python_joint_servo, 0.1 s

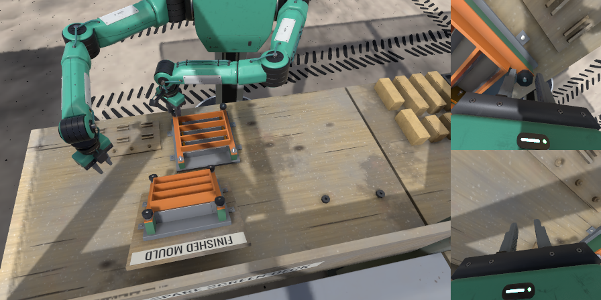R joints 97 48 -101 63 -83 87 -41, 720 -458 117, 0 0 -100, -83 56 0, 31. L joints 90 -15 -95 79 91 -85 -126, 447 -246 76, 0 0 -100, -65 -76 0, 37. Torso joints 597. Base. Camera 1188 -58 953, -54 2 -84, 1 100 1
right.servo_j([1.687, 0.833, -1.755, 1.106, -1.457, 1.510, -0.708])
right.gripper.move(0.031)
left.servo_j([1.575, -0.268, -1.654, 1.382, 1.584, -1.490, -2.202])
left.gripper.move(0.037)
torso.move(0.597)
base.move(0.000, 0.000, 0.000)

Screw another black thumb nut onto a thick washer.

left.servo_j([1.583, -0.267, -1.644, 1.384, 1.590, -1.499, -2.201])
